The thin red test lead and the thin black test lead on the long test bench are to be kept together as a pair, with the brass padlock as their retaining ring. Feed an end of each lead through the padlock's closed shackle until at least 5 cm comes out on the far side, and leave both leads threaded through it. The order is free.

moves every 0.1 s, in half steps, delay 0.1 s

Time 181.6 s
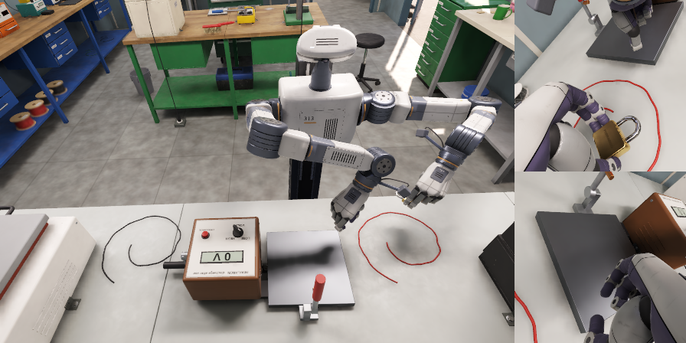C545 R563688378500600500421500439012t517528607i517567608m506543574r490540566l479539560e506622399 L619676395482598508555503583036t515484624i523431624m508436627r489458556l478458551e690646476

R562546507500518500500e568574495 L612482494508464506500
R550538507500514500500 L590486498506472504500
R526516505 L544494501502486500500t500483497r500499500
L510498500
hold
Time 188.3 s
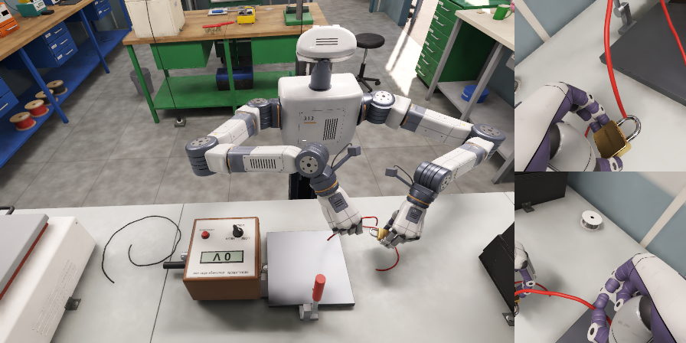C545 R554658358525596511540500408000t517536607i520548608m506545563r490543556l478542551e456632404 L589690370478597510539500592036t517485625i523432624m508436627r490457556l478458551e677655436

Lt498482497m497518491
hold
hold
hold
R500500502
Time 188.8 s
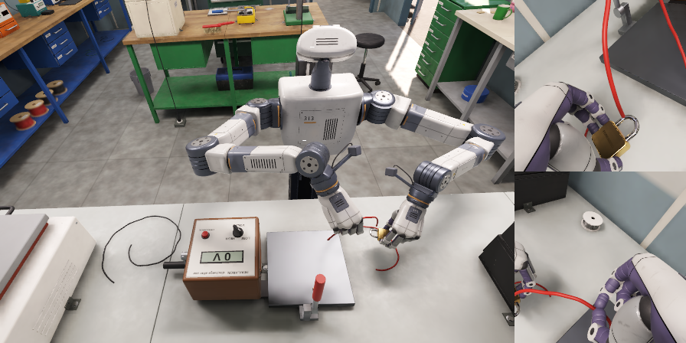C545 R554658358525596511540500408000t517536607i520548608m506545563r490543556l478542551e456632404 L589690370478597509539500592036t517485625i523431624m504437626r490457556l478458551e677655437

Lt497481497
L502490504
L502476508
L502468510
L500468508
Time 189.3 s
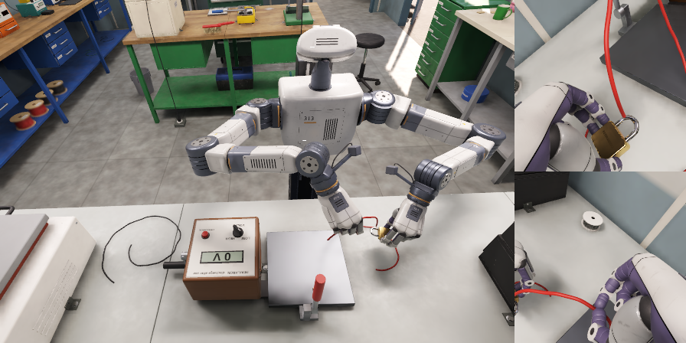C545 R554658358525596511540500408000t517536607i520548608m506545563r490543556l478542551e456632404 L589687371478597509539500592036t516485625i523431624m504437626r490457556l478458551e677654437

L498472502t496481497m501517492
L496476496
L494478494
L496478494
L496476492m500516493
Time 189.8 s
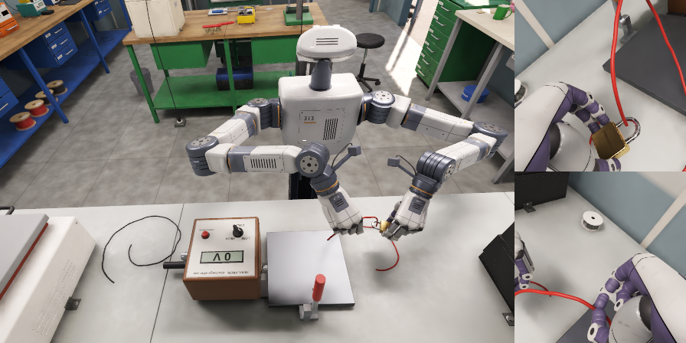C545 R554658358525596511540500408000t517536607i520548608m506545563r490543556l478542551e456632404 L589681371478597510539500592036t514486625i523432624m506437626r490457556l478458551e676652435

L494476492
R502514502
R506532506498500502500 L498502498t500481497
R510544510498500504500 L500512498e502500502
R512546510498500504500 L502516498e504500504
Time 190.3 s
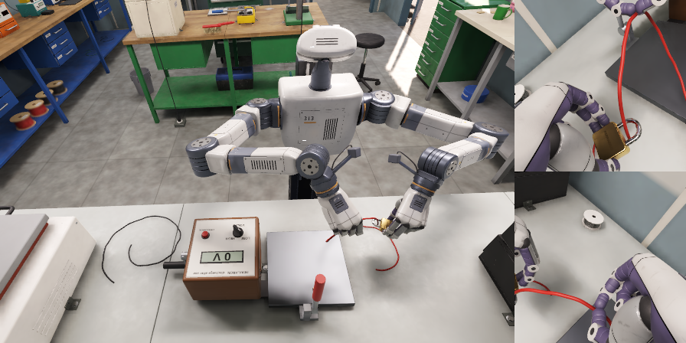C545 R555662359524597511540500408000t517536607i520548608m506545563r490543556l478542551e456634403 L588678370478597509539500592036t513486625i523432624m508437626r490457556l478458551e675651434

R514546510498500504500e506514494 L502514500e502500502
R514548508e508510494 L500512500
R514546508498500504500e508508494 L500512500
R516546508e512516492 L500516500t501481497m498517492
R520542506498500504500 L502514498
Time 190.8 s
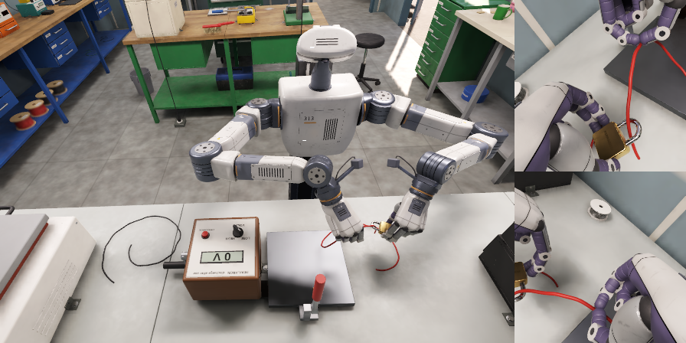C545 R558674361521597509540500408000t517536607i520548608m506545563r490543556l478542551e458637402 L588682370478597509539500592036t513486625i523432624m508437626r490457556l478458551e676652434

R520544508498500504500 L500514498
R522540510498500504500 L500514498
R524536512 L500512500
R518528508500500502500 L500508500
R508512504 Lt501481497m498518491
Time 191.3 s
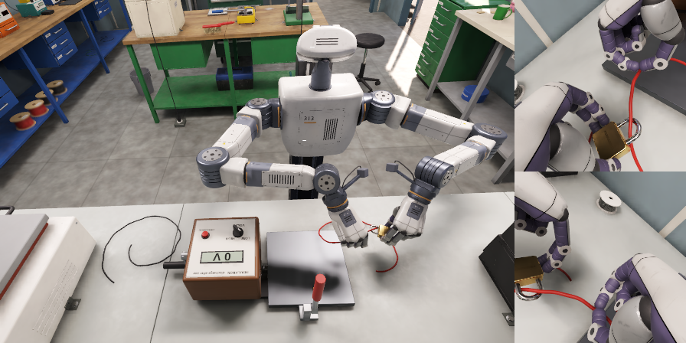C545 R564685364518598508540500408000t517536607i520548608m506545563r490543556l478542551e463641399 L588685370478597509539500592036t514486625i523432624m507437626r490457556l478458551e676653435

L500500500
hold
hold
R500500500
Rt504523484i505481482
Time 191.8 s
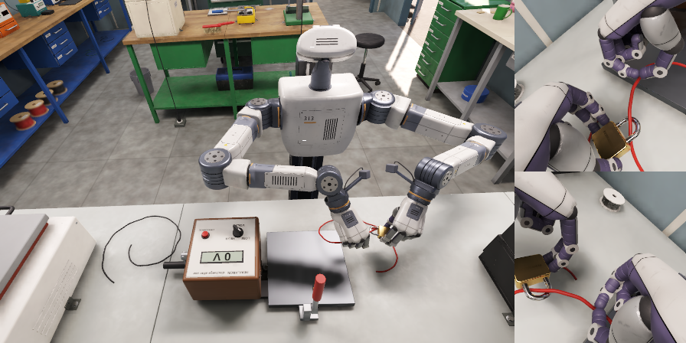C545 R564685364518598508540500408000t517536607i520548608m506545563r490543556l478542551e463641399 L588686369478597509539500592036t516486625i523432624m506437626r490457556l478458551e676653435

Rt502512495i502494493m500500502r500498502l500499501
Rt499492502i497517502m500499504r500499503l501498505
Rt499479504i496531503m500499510r500499506
Rt499476503i496531502r500499505 Lt498481497
Rt499484502i498519501m500500506
Rt499494499i499506500m500500503r500500502l500500502
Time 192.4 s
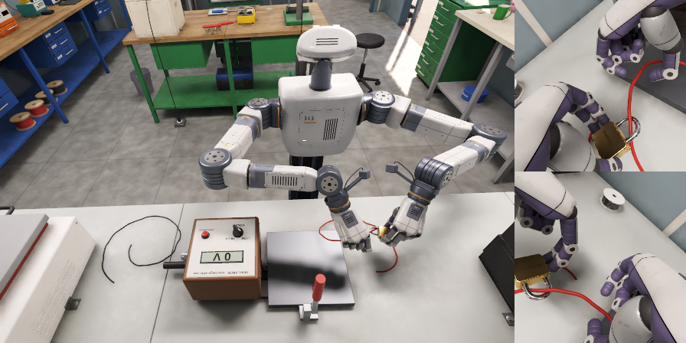C545 R564686364518598508540500408029t516517610i516578610m507544572r490541562l478540556e463641399 L588686369478597509539500592036t516486625i523432624m506437626r490457556l478458551e676653435

Rr500500502
R498492500i500499500r500500502
R494472500r500500502l500500502
R490450500r500500502
R488440500
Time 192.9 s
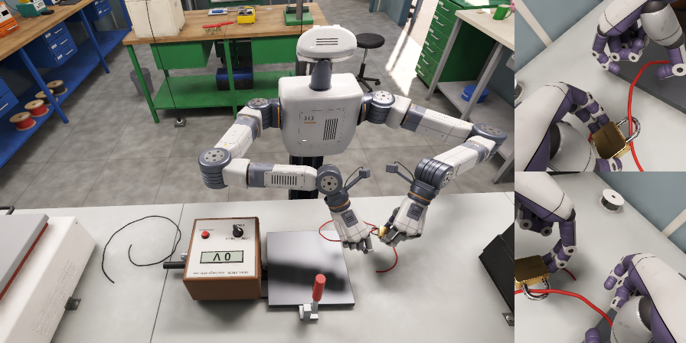C545 R563682364518598508540500408033t515514609i515580610m507543574r490541565l478540558e463638400 L588686369478597509539500592036t516486625i523432624m506437626r490457556l478458551e676653435

R488438500r500499501l501499501
R488440500
R490446500 L500500500t497481496m500517492
R494468500
R498488500
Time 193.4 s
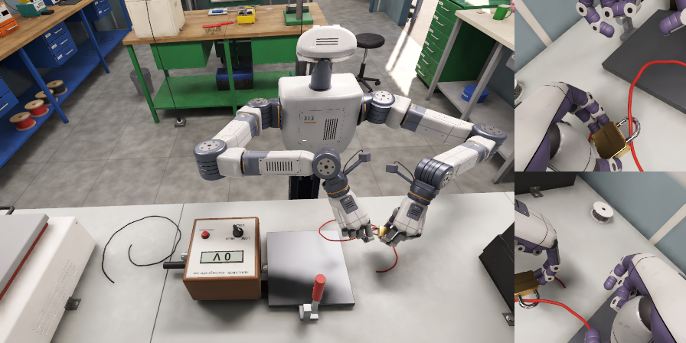C545 R561667364518598508540500408033t515514609i515580610m507543574r490540566l479539560e461632401 L588686369478597509539500592036t515486625i523432624m507437626r490457556l478458551e676653435

Lt499480497m498516493
hold
hold
Lt500481497m500517492
hold
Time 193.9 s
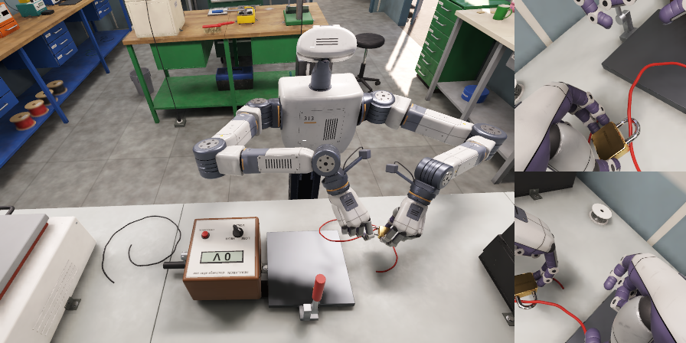C545 R560667364518598508540500408033t515514609i515580610m507543574r490540566l479539560e461632401 L588686370478597509539500592036t514485625i523432624m505437626r490457556l478458551e676653435

R482494508498506502500t502510497i502490497
R446478525498520508500t502511497i502488497
R413462538498532512500t501511498
R401456546498536512500t500502499i500495500
R401456546500536512500i500497500
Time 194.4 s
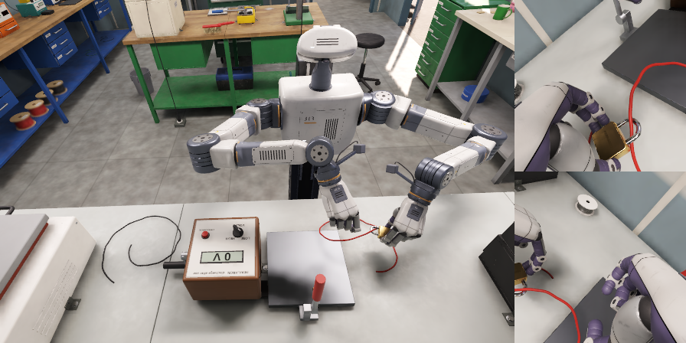C545 R548662369513599504525500403017t517524607i517569607m506543574r490540566l479539560e452626407 L588686369478597509539500592036t514486625i523432624m507437626r490457556l478458551e676653435

R403458544500536514500
R403460542500536514500t500502500
R401462542500536514500t501504500e455464549
R397466540500536512500t500502499i500497499
R393474532500534510500t501502500i500499500
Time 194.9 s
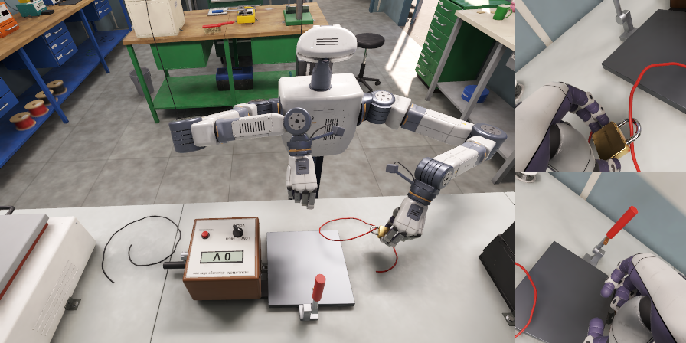C545 R523652380504600500493500400014t517526607i517567608m507543574r490540566l479539560e440618419 L588686370478597510539500592036t514486625i523432624m507437626r490457556l478458551e676654435

R392486522502532506500t500503499i500497499m500500499r500500499l500500499
R388498514502532504500t500501500i500501500m499500500r501500500l501500500 Lt501481497m498516492
R384502510502532502500r500500501l501500500
R384504510500532502500i500502501m500500501r500500501
R384504510500530502500 Lm500518491
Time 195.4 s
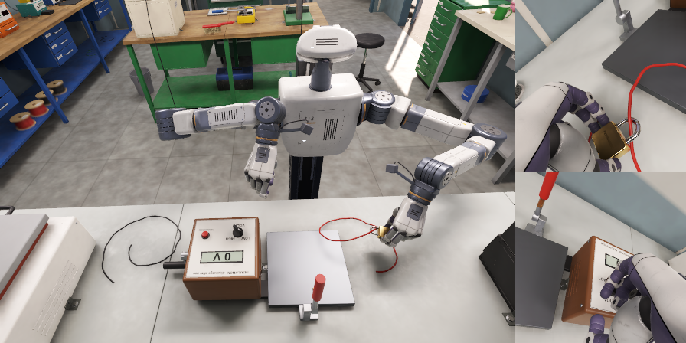C545 R494649385500600500465500406012t517527606i518566607m506543574r490540566l479539559e424623434 L588686369478597509539500592036t515486625i523432624m505437626r490457556l478458551e676653435

R384506510500530502500e449532573
R386506510500530500500
R386504510500530500500 Lt499480497m498516493
R386504508502530500500
R384504508500532502500
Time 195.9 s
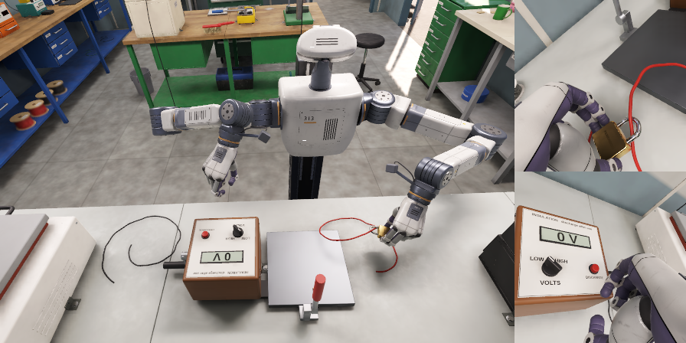C545 R464651387501600500441500419013t517527606i518566608m506543575r490540566l479539560e413633453 L588686370478597509539500592036t516486625i523432624m506437626r490457556l478458551e676653435

R386504508500530502500 Lt499481497m500517491
R386504510500530502500
R386504510500530502500
R386506510500530502500 Lt498481497m498516493
R386506508500532500500
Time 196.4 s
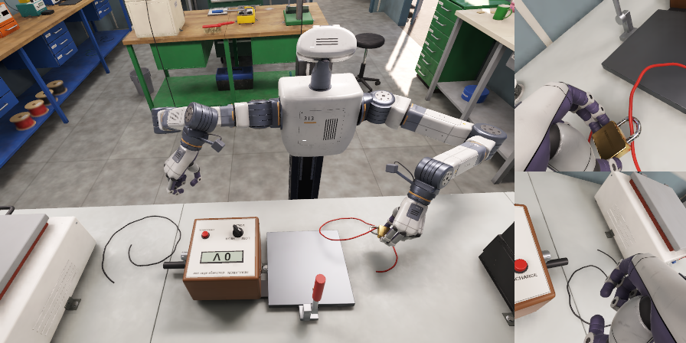C545 R435652390500600500422500438013t517527606i518566608m506543575r490540566l479539560e409641466 L588686370478597509539500592036t516486625i523432624m508437625r490457556l478458551e676653435

R386506508500532500500
R386504508500530502500 Lm499518492
R386504510500530502500
R390512508500530502500
R396524506498528502500
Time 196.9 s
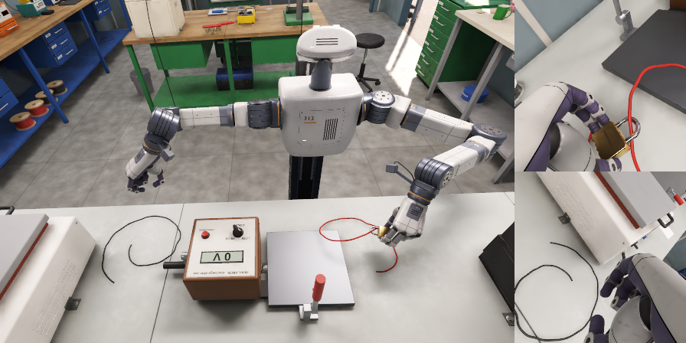C545 R405653392501600501408501461013t517527606i518566608m506543575r490540566l479539560e408645472 L588686370478597509539500592036t515485625i523432624m506437626r490457556l478458551e676653435

R408544502498526502500
R418566500500526502500
R426582497500524500500
R432590497500522500500
R434594497500522502500
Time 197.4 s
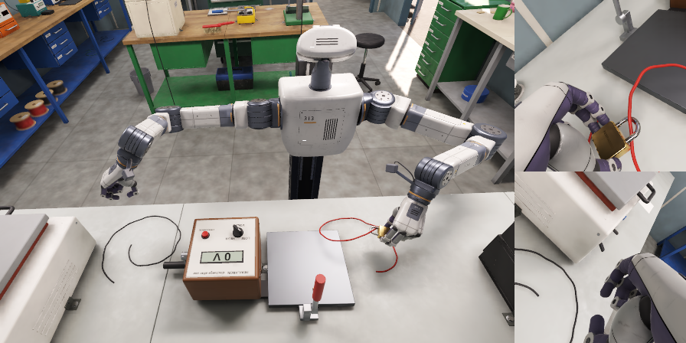C545 R383668392501600501401501483013t517527606i518566608m506543575r490540566l479539560e408647476 L588686370478597509539500592036t515485625i523432624m506437626r490457556l478458551e676653435

R434594497498524502500
R434594497498524502500
R434594497500522500500
R448576497500518500500
R472540497
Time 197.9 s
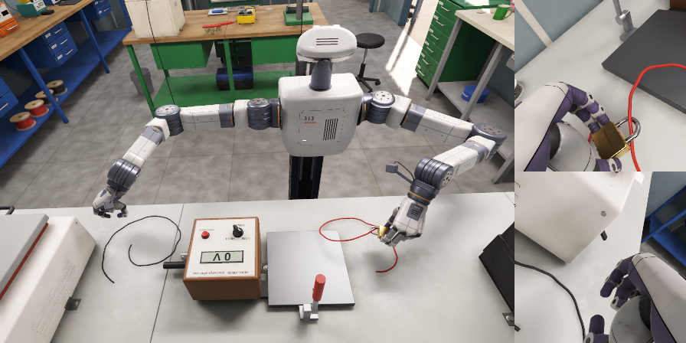C545 R366692392501600501400501503013t517527606i518566608m506543575r490540566l479539560e408647472 L588686370478597509539500592036t515485625i523432624m506437626r490457556l478458551e676653435

hold
R502498500
hold
R500502498
R494522494
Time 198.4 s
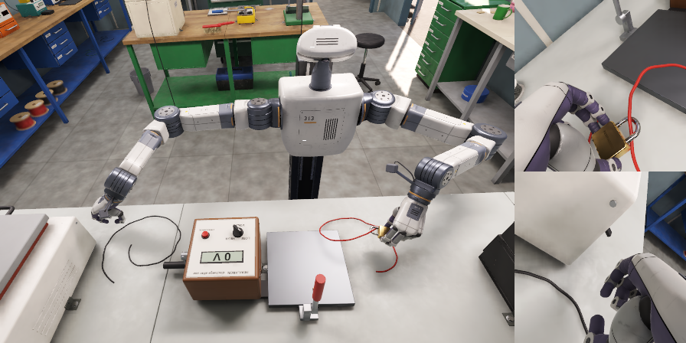C545 R364695392500600500400500506013t517527606i518566608m506543575r490540566l479539560e408647472 L588686370478597509539500592036t515485625i523432624m506437626r490457556l478458551e676653435

R490546492
R490554492
R492550492
R494540496
R498532498 Lt497481497m499517492
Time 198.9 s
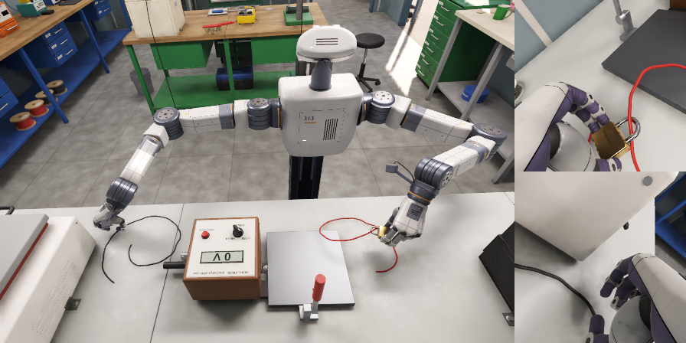C545 R362706390500600500400500506013t517527606i518566608m506543575r490540566l479539560e408648469 L588686369478597509539500592036t515485625i523432624m506437626r490457556l478458551e676653435

R500518500
R500506500
hold
hold
Rt500504501i500496501
hold
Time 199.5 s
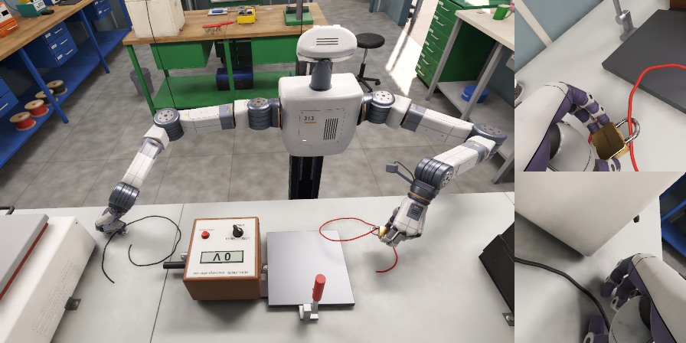C545 R361709390500600500400500506012t517528606i518566607m506543575r490540566l479539560e408648468 L588686370478597509539500592036t514485625i523432624m505437626r490457556l478458551e676653435

Ri500496501
Rt500503500i500495501
hold
Rt501500500i501495500
Rt501496500i501495500
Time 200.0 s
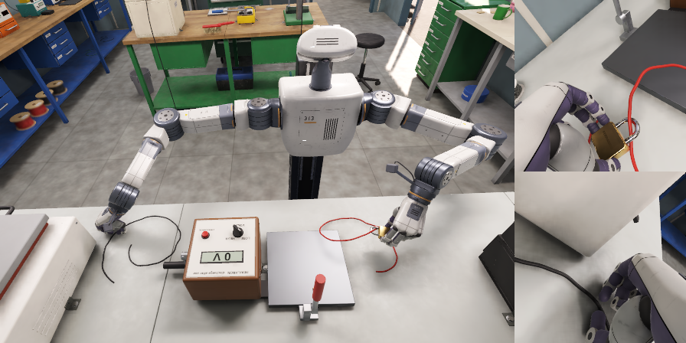C545 R361709390500600500400500506004t517532607i518559608m506543575r490540566l479539560e408648468 L588686370478597509539500592036t514485625i523432624m505437626r490457556l478458551e676653435

Rt500496500
Ri500496501
Ri500496501
Ri500496501
Ri500496500
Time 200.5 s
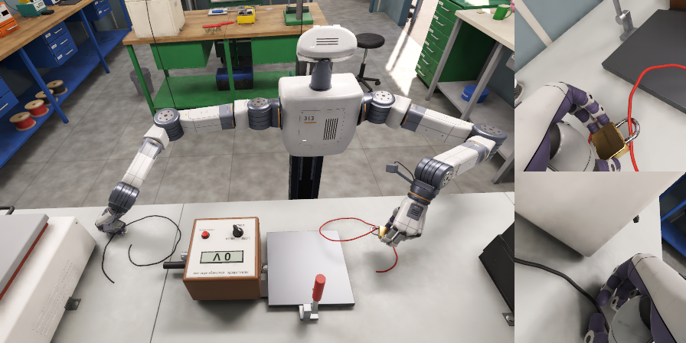C545 R361709390500600500400500506004t517529607i519553607m506543574r490540566l479539560e408648468 L588686370478597509539500592036t514485625i523432624m505437626r490457556l478458551e676653435

Ri500496500
Ri501496499
Rt501508497i501494497m500500499r500500499l500500499
Rt502518492i503488490m500500497r500500497l500500498
Rt503525487i504482485l500500497
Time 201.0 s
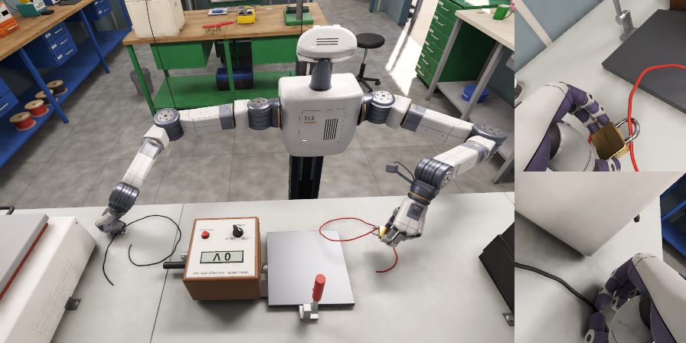C545 R361709390500600500400500506000t517533605i520547606m506543573r490540565l479539559e408648468 L588686370478597509539500592036t514485625i523432624m505437626r490457556l478458551e676653435

Rt503524487i504482485m500500497r500500497
R500494500i505481483m500500497r500500497l501500497
R500474500t504523485i505480482m500500497r500500497
R500448500500498500500t504524484m500500497r500500497l501501498
R504424500500494500500m500500497r500500497l500500498
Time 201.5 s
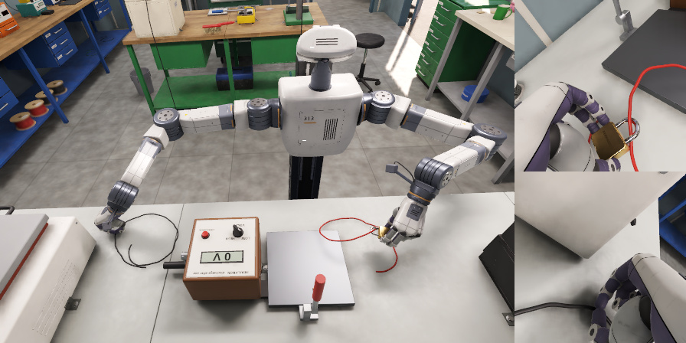C545 R361704390500600500400500505000t517535607i520548608m507544569r490540561l479539555e408648469 L588686369478597510539500592036t514485625i523432624m505437626r490457556l478458551e676653435

R508408500500492500500m500500497l500500498
R508394500500490500500t504524483m500500497r500501497l500500498
R508388502500488500500m500500497l500501498
R508384500500486500500
R510386500500486500500m500501498r499501499l500501499
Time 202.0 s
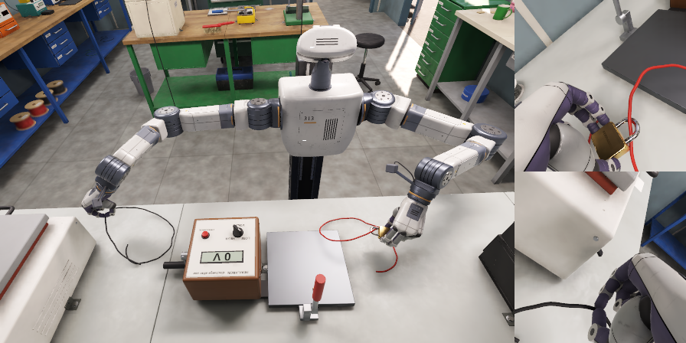C545 R364677390500600500400500496000t517535607i520548608m507544564r490541557l479540552e408646471 L588686369478597509539500592036t514485625i523432624m505437626r490457556l478458551e676653435

R512386500500486502500l500501499
R516390500498484506500m500501499r500501499
R522390498494480510500r500502499l500501500
R528392499490476512500l500501500 Lt497481497m501517492
R532396501488472516500
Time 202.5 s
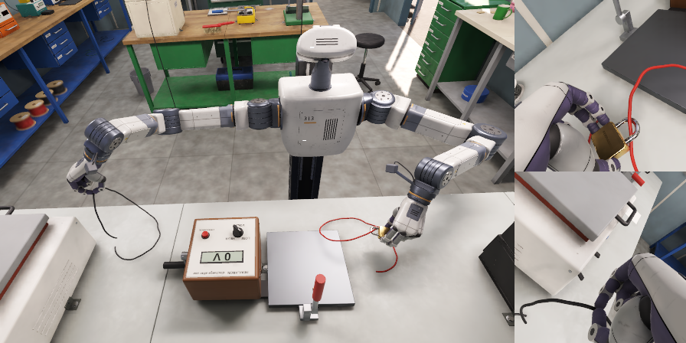C545 R368648389495600495402494480000t517535607i520548608m507545563r490543556l478542551e409643468 L588686369478597509539500592036t514485625i523432624m505437626r490457556l478458551e676653435

R536398499486470518500
R536400499484470518500 Lt499481497m499516493
R536398499484470518500
R536398499486470518500
R536400499486468518500e504480490 Lt501481497m499517492
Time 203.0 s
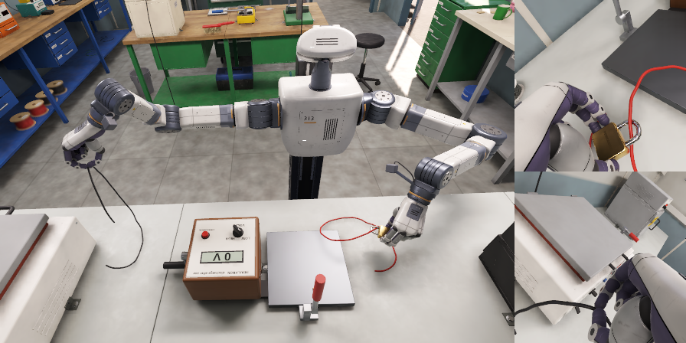C545 R377621389482596479414474457000t517535607i520548608m507545563r490543556l478542551e409641467 L588686370478597509539500592037t512486625i523432624m507437626r490457556l478458551e676653435

R536400499486468518500e504478492
R534398501484470518500
R534398501484470518500
R534398499484468520500
R534400499486470520500
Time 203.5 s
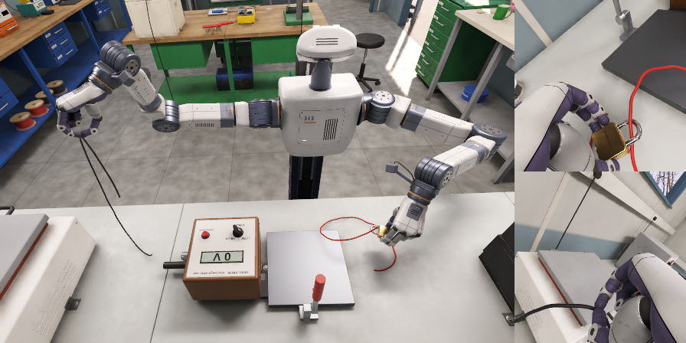C545 R386595388475588460434455440000t517535607i520548608m507545563r490543556l478542551e410635463 L588686370478597509539500592037t513486625i523432624m507437626r490457556l478458551e676653435

R534400501486470518500 Lt502481497
R534398501484470518500
R532400501484470518500
R532400499484470518500
R536408499486470518500
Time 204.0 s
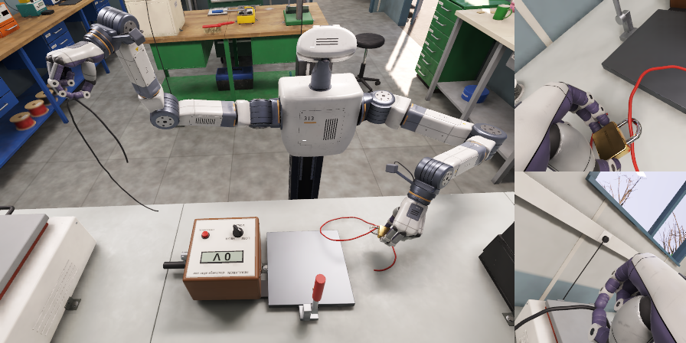C545 R394568387475578442461437433000t517535607i520548608m507545563r490543556l478542551e414624456 L588686370478597509539500592037t514486625i523432624m507437626r490457556l478458551e676653435

R544424497488474514500e516458494
R554440495490476510500e510460514
R570460493492478506500e506472514
R590476490496478502500e506486502
R604492484498480498500
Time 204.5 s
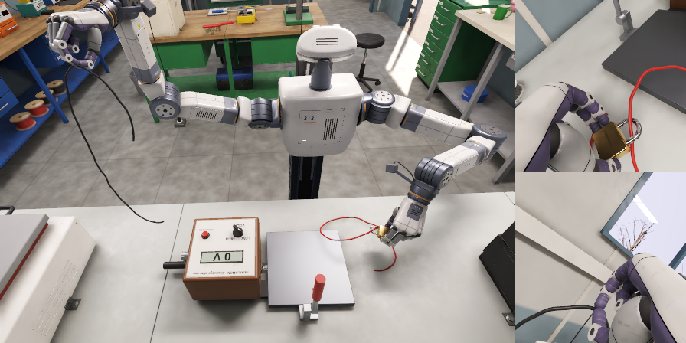C545 R411554385483571432481430432000t517535607i520548608m507545563r490543556l478542551e417615456 L588686370478597509539500592037t514486625i523432624m507437626r490457556l478458551e676653435

R610498484500480496500
R612500484500480496500
R612500486500480496500
R612500486500480496500
R612500486500480496500 Lt502481497m498518491
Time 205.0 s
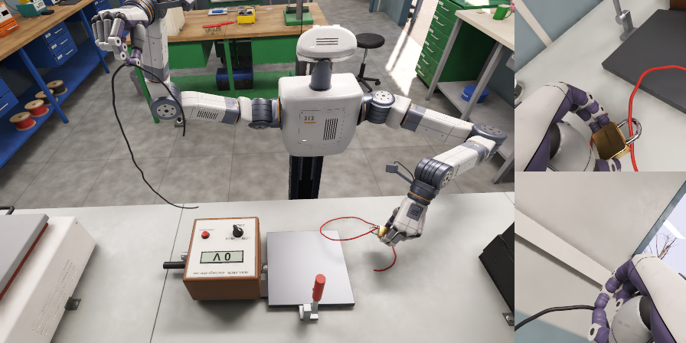C545 R440554381497571430491430429000t517535607i520548608m507545563r490543556l478542551e420613452 L588686370478597509539500592037t514486625i523432624m507437626r490457556l478458551e676653435

R612500484500480496500
R612500484500480496500
R612500484500480496500e522480476
R610500486500480496500 Lt498480497
R608502486500482498500
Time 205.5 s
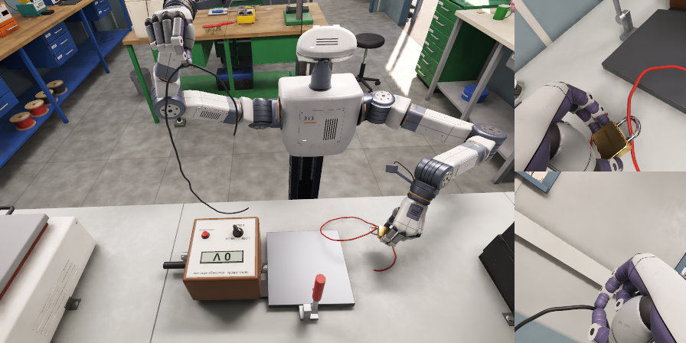C545 R470554377511571430501430429000t517535607i520548608m507545563r490543556l478542551e425608445 L588686370478597509539500592036t517486625i523432624m507437625r490457556l478458551e676654435

R606508484502482498500
R598524482506482496500
R588544482510482496500 Lm499516492
R572570479516484498500
R560586479522486500500
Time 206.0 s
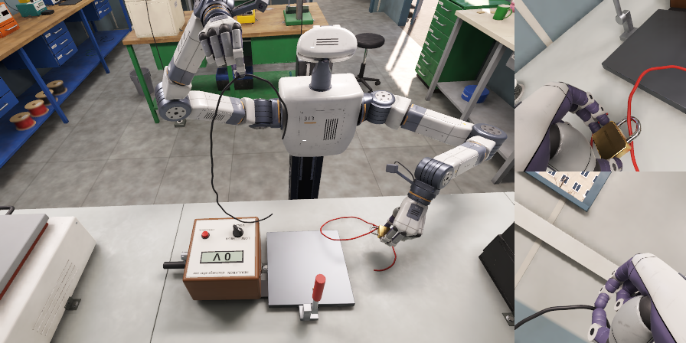C545 R495563372522575438511435425000t517535607i520548608m507545563r490543556l478542551e431607437 L588686370478597509539500592036t516486625i523432624m508437625r490457556l478458551e676653435

R554594479524488500500
R556596479526488501500e502518480
R556596479526486501500
R558596479526486501500
R558596481526488503500
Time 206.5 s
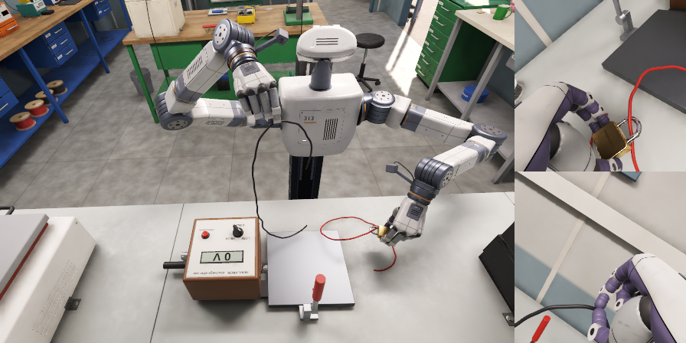C545 R509588367528587459521453414000t517535607i520548608m507545563r490543556l478542551e432612431 L588686370478597509539500592036t516486625i523432624m508437625r490457556l478458551e676653435

R560594485526488503500
R564594489526488503500
R566594489528490503500
R566592489528490505500e531512463
R568592491528488505500e535512463
